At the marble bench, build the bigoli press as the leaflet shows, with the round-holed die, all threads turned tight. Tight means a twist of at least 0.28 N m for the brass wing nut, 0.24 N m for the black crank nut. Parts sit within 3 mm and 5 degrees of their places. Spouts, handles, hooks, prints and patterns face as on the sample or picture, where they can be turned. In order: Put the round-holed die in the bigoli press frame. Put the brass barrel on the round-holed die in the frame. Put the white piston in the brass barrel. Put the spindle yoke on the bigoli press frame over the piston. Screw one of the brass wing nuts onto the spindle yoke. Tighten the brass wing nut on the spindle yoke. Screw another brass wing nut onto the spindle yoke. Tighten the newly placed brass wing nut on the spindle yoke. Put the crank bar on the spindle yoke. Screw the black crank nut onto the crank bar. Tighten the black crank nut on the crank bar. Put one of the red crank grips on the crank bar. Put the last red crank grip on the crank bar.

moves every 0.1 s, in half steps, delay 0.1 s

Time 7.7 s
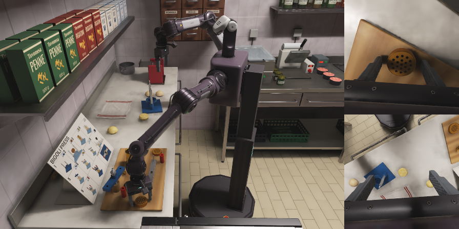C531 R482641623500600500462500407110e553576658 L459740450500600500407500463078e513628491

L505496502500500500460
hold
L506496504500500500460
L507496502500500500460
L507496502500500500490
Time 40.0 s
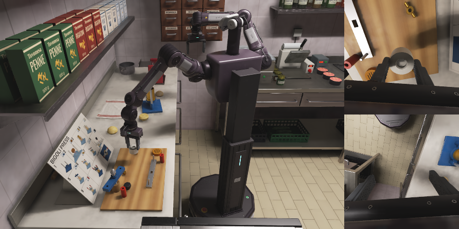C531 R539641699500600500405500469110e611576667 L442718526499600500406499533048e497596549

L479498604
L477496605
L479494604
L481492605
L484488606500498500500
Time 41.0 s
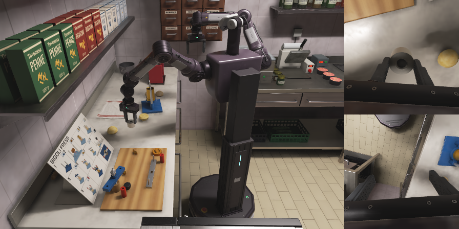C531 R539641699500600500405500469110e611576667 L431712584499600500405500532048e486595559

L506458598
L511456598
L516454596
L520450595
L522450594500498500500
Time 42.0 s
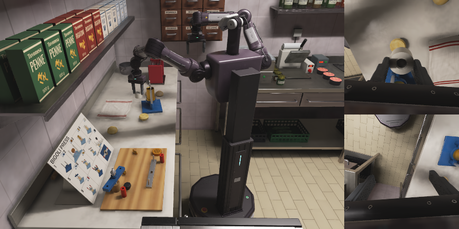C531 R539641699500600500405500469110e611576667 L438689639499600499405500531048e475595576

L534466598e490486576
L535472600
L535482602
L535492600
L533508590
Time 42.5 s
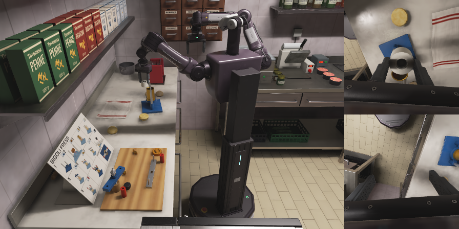C531 R539641699500600500405500469110e611576667 L447681666500600500405500531048e473591597

L529522579
L521536556e487528558
L513546536
L506546515
L503536503
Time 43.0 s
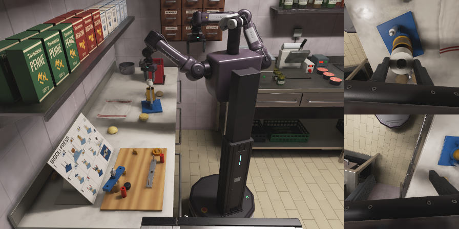C531 R539641700500600500405500469110e611576667 L453689686500600500405500531048e472595615

L506518498
hold
L504496499
hold
L501500497
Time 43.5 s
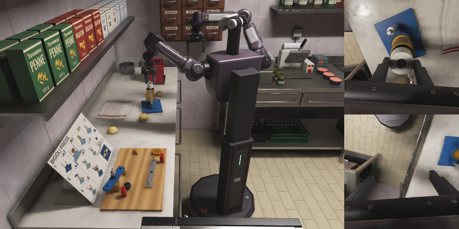C531 R539641699500600500405500469110e611576667 L454694686500600500405500531048e471597616

L499506496
L499512496
L500512496501498502500
L501512497
hold
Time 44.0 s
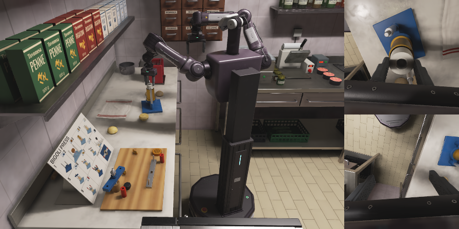C531 R539641699500600500405500469110e611576667 L453697686499600500405499530048e470598616

L504500499
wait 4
L503496497
hold
hold
L503498497
hold
hold
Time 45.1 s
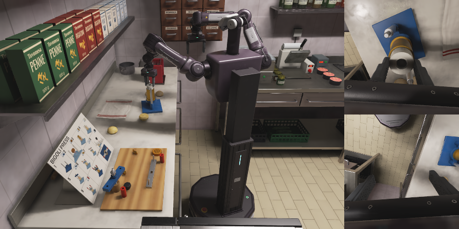C531 R539641699500600500405500469110e611576667 L453698686499600500405499530048e470599617

L503508497
L503518497
L503520497
L504518499
hold
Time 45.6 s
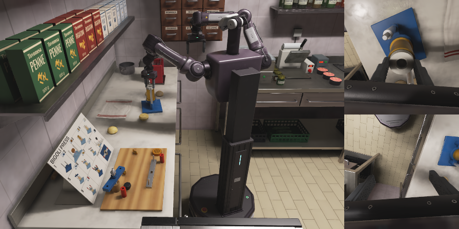C531 R539641699500600500405500469110e611576667 L453702686499600501405499530048e469600617

hold
L503498497
hold
L501498497500500500516
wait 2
L504496499
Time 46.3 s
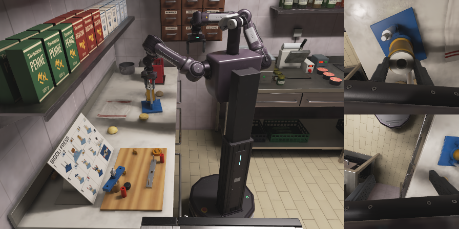C531 R539641699500600500405500469110e611576667 L453703686499600501405499530049e469601617

hold
L504498499
hold
hold
hold
L503480497
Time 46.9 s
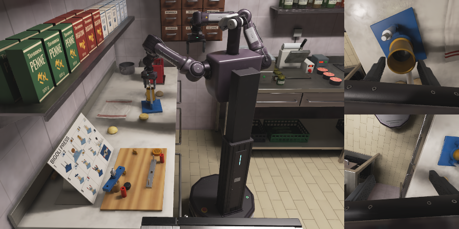C531 R539641699500600500405500469110e611576667 L453703686499600500405499530064e469601618

L502460493500500500489
L496444482
L488438466
L478444446
L469458428498500501500
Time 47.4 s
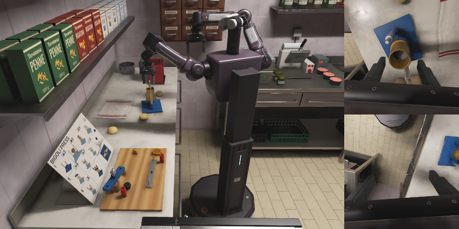C531 R539641699500600500405500469110e611576667 L450691681499600501405499530062e470597612

L461476412
L458490403496500501500
L458502398494502502500e505498445
L460508397492502503500e513488455
L464512396492500503500e512494457
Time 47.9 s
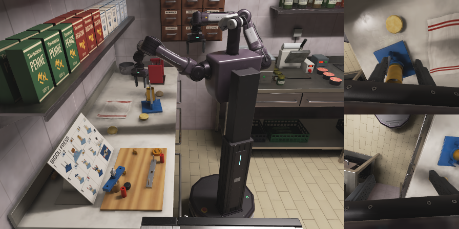C531 R539641699500600500405500469110e611576667 L439687656498600498405499531053e470597593

L464516396492500503500
L466520395491500503500
L465522394491500503500
L468522395492500503500
L469520394492500503500
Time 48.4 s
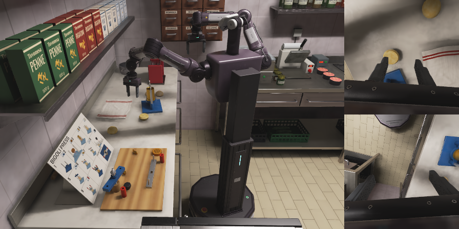C531 R539641699500600500405500469110e611576667 L428693627496600491405499531053e473596579

L474520395492500503500
L476520394492500503500
L478520393492500503500
L477518391491500503500
L481516392492500503500
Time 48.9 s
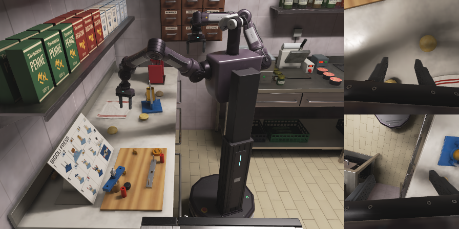C531 R539641699500600500405500469110e611576667 L420699598495599484405500531053e478595571

L483514391492500503500
L487512390492500503500
L489510389492502503500
L491506388493502505500
L495504389492500503500
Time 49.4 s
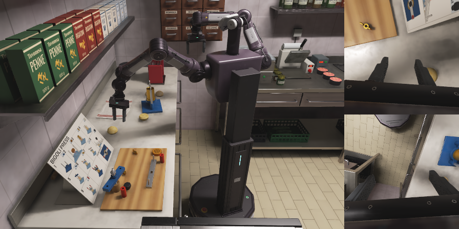C531 R539641699500600500405500469110e611576667 L415703568492597478405500532053e482593566

L497502388492500503500
L500500389492500503500
L503496388492500503500
L506492389492500503500e503500497
L510490388492500503500
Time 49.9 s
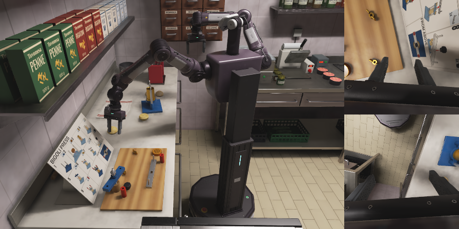C531 R539641699500600500405500469110e611576667 L414704537490595471405500532053e484594562

L512488389492500503500
L515488390492500503500
L519486389492500503500
L521486390492500503500
L522488392493500505500
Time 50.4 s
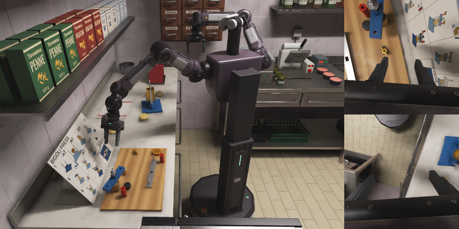C531 R539641699500600500405500469110e611576667 L418701507488593465405501532053e486595559

L525494393494502502500
L528500396494502502500
L526512407
L521526424
L513544442498500501500
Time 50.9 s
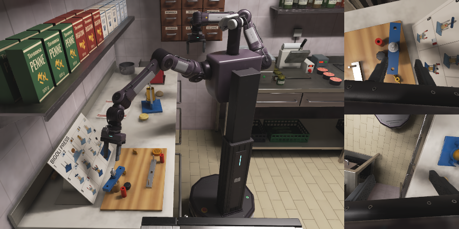C531 R539641699500600500405500469110e611576667 L424702479486591461406500533053e488602551

L508556457
L504552475
L502538489
L502520495
hold
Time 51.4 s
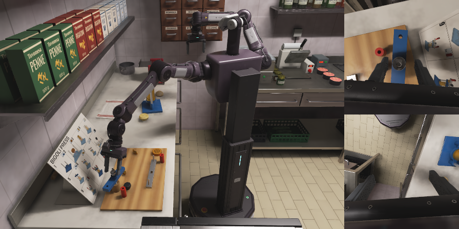C531 R539641699500600500405500469110e611576667 L424715471486591461406500533053e485615546

hold
hold
hold
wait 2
L504500500
hold
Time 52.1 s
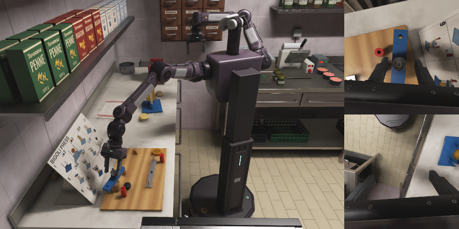C531 R539641699500600500405500469110e611576667 L424715471486591460406500533053e485616546

hold
hold
L506510500500498500500
L510524498e504524488
L508536497498498501500e506538481
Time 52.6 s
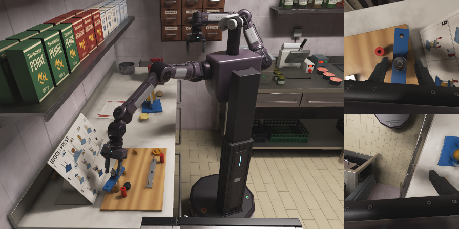C531 R539641699500600500405500469110e611576667 L425717471487591460405500532053e485616546

L505540492e503544484
L504536492500498500500e495544491
L500524496e497532497
L501510497
hold
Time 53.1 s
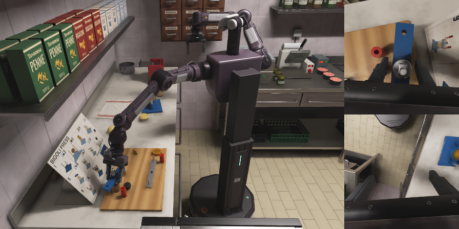C531 R539641699500600500405500469110e611576667 L425726470487591460405500531053e486625542

hold
L504498500501500502460
L504500499501500502460
L504500499500500500460
hold
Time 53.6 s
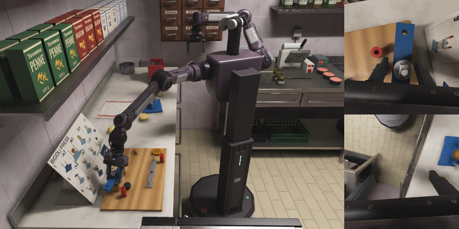C531 R539641699500600500405500469110e611576667 L425726469486591460405500531053e486626542

hold
L503496501500500500462
hold
hold
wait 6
L503494503
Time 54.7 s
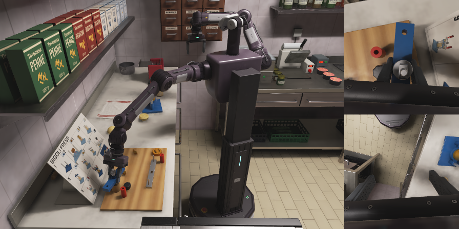C531 R539641699500600500405500469110e611576667 L425727469487591460405500531033e486626542

hold
hold
hold
L504476500e508500493
L504454500e516488490
L504428500
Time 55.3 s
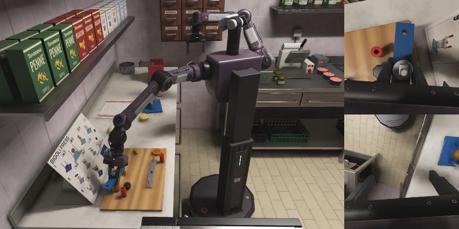C531 R539641699500600500405500469110e611576667 L425726470487591460405500531033e487625541

L505410502
L507404508
L507414519500502500500
L508436533498504501500e510448516
L508460550500506500500e513452517
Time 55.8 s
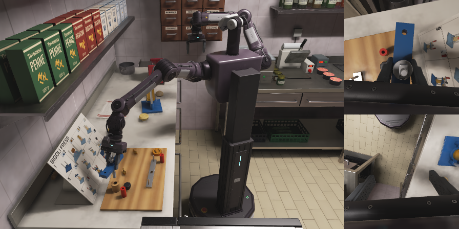C531 R539641699500600500405500469110e611576667 L425705472487591460405500532033e492611542

L507482572501510502500e517456513
L506496592501516502500e519460512
L504510603500524500500
L501518606500532500500
L496522606500536500500e493472526
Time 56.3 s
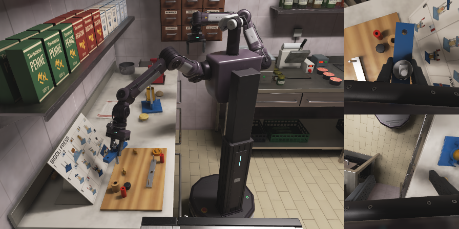C531 R539641699500600500405500469110e611576667 L426702493481591462410500544033e498598546

L493524607500540500500e470466547
L493526607500544500500e460468559
L493524609500544500500e464480552
L493520607500542500500e476490534
L493516607503544501500
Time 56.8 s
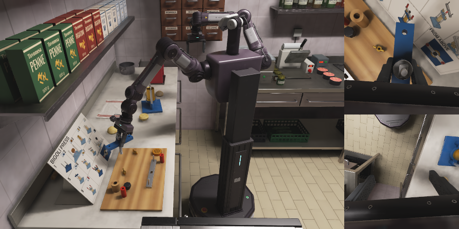C531 R539641699500600500405500469110e611576667 L423711523468590471434501575033e493589558

L493512607503544501500
L491506610500544500500
L492502612500544500500
L492500612500544500500
L495494613501544502500
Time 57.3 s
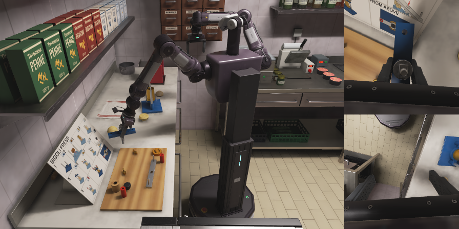C531 R539641699500600500405500469110e611576667 L420715553460591487471501596033e490588563

L497488612501542502500
L498480610500542500500e494504502
L502476610500544500500e496504500
L504468609503544501500e496502508
L508466608503544501500e495498517
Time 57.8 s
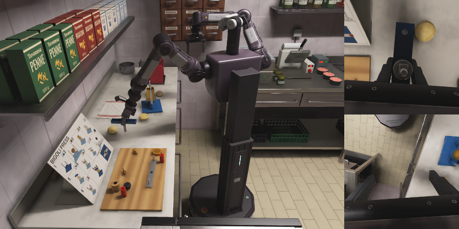C531 R539641699500600500405500469110e611576667 L418714585458591504512501599033e488587565

L510460607501544502500
L513456606500544500500
L517454605500544500500
L520452601501544502500e495512491
L526448599503544501500e492528471
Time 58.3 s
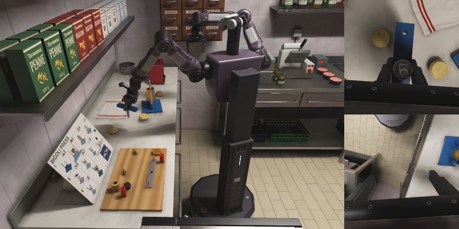C531 R539641699500600500405500469110e611576667 L420705615464591521552501585033e489585570

L527444597503542501500e486530473
L530444593500542500500e477534483
L535444596500544500500e475524501
L540446596503544501500e480508520
L543446593503542501500
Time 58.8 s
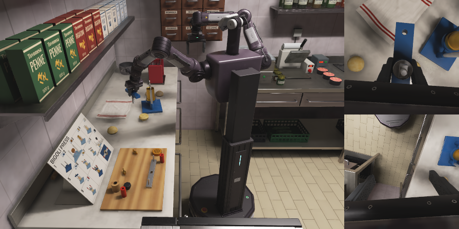C531 R539641699500600500405500469110e611576667 L427692642476591534583501556033e485591565

L547446592502540499500
L550448590501536502500
L553452587501530502500
L558456587502524499500
L556468584502516499500
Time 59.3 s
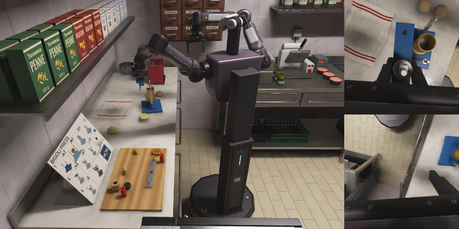C531 R539641699500600500405500469110e611576667 L439680667489591540597501524033e481589574

L554482576503510501500
L545502558
L536518540
L523538521
L512550508
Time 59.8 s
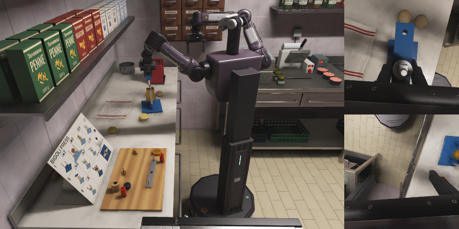C531 R539641700500600500405500469110e611576667 L452679686493591541599501515033e476589587

L506548500
L505534496
L504514494
L505498496
hold
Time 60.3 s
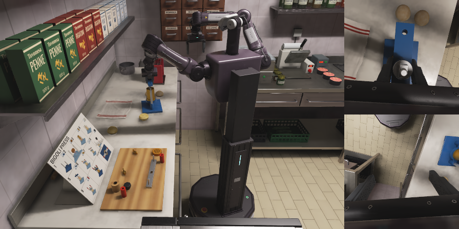C531 R539641699500600500405500469110e611576667 L453692688493591542599501516033e472594591

hold
hold
hold
hold
L502494495
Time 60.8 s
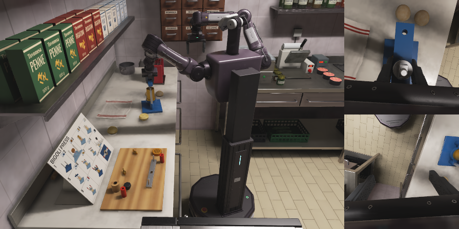C531 R539641699500600500405500469110e611576667 L453692688493591542599501516033e472594591

hold
hold
hold
L506500498500500500500
L506506498497500499500
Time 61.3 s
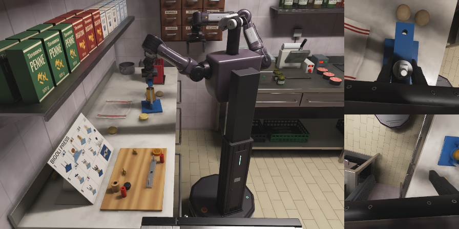C531 R539641699500600500405500469110e611576667 L453692688493591542599501516033e472594591

L504510499
L502506499
L503502497
L505494496
hold
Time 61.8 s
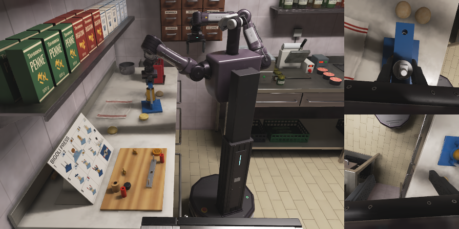C531 R539641700500600500405500469110e611576667 L453696688493591540599500516033e471595593

hold
hold
hold
L503504497e499502513
L503516497e494508517
L503520497e490512514
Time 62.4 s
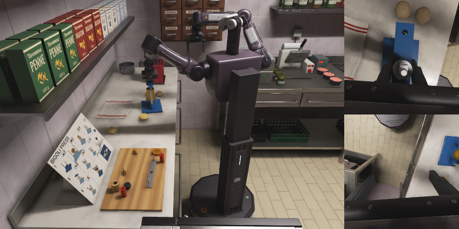C531 R539641699500600500405500469110e611576667 L453696688493591540599500516033e471595594

L503514497e492512512
L505504496e495508510
Le498504507
L505492496
hold
